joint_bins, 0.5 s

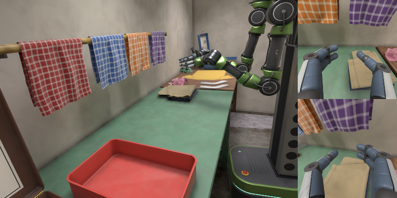R joints 19 5 112 83 -81 43, 638 -208 285, 92 34 -19, 31 -94 -17, 45, tips 0 -32 146, 12 30 147, -12 31 147. L joints -7 -4 129 52 -67 57, 585 61 286, 93 -23 -28, -26 -97 -5, 45, tips 0 32 145, 12 -31 147, -12 -31 147. Torso joints 598. Base. Camera 423 1373 521, 31 -89 -33, -95 -29 -10

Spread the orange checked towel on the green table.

125 115 143 135 134 102 92 128 128 128 128 128 128 128 128 128 167 125 119 188 117 72 92 128 128 128 128 128 128 128 128 128 128 128 128 128
